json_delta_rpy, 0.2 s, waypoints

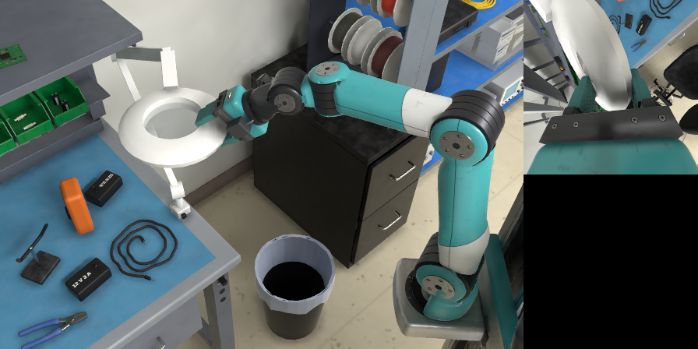R 704 -268 1472, 78 -10 -62, -62 2 -78, 55. Camera 541 560 2274, 6 -66 -75, -100 -7 -1

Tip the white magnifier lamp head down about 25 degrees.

{"arm": {"position": {"x": 0.9, "y": -9.8, "z": -40.0}, "rotation": {"roll": -9.4, "pitch": -1.8, "yaw": 0.2}, "grip": 0.49}}
